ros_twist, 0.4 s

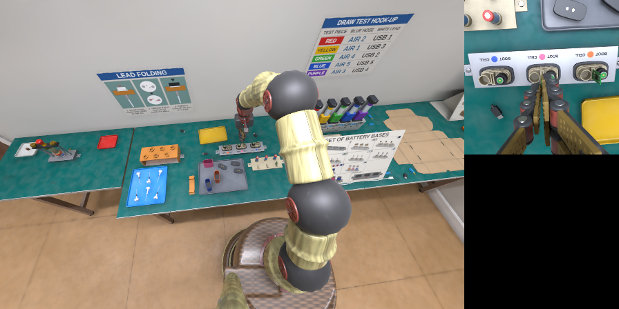R 642 138 113, -1 -1 -100, -12 99 0, 0. Base. Camera 48 195 930, 51 0 -86, 1 -100 0

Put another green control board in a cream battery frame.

twist: {linear: {x: 0.002, y: 0.001, z: -0.022}, angular: {x: 0.00, y: 0.00, z: 0.00}}
gripper: {position: 0.000}
cmd_vel: {linear: {x: 0.000, y: 0.000}, angular: {z: 0.000}}
